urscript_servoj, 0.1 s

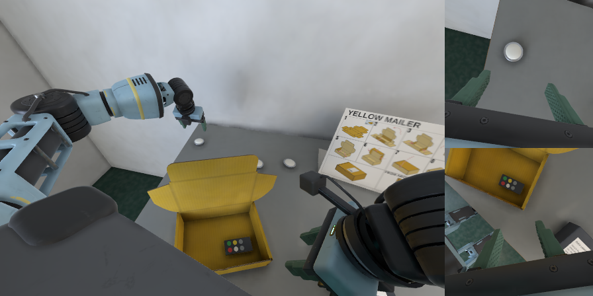R joints 130 34 -91 139 98 -74 35, 300 -62 235, 6 23 -97, 95 -33 -1, 52. L joints 116 53 -97 82 76 -70 45, 637 401 167, 37 10 -92, 23 -97 -1, 88. Torso joints 436. Base. Head 26 42. Camera 173 36 554, 67 32 -67, 43 -90 0
servoj([2.2653, 0.5950, -1.5799, 2.4319, 1.7169, -1.2836, 0.6108]) # right
rq_move(134) # right
servoj([2.0281, 0.9317, -1.6857, 1.4376, 1.3246, -1.2259, 0.7941]) # left
rq_move(52) # left
set_torso([0.436])
set_base([0.000, 0.000, 0.0000])
set_head([0.4459, 0.7342])

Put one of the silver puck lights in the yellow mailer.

servoj([2.3361, 0.7211, -1.5669, 2.4383, 1.7852, -1.3450, 0.7802]) # right
servoj([1.9564, 0.8846, -1.6864, 1.2954, 1.3029, -1.1217, 0.7528]) # left
set_base([0.000, 0.000, 0.0004])
set_head([0.4436, 0.7343])
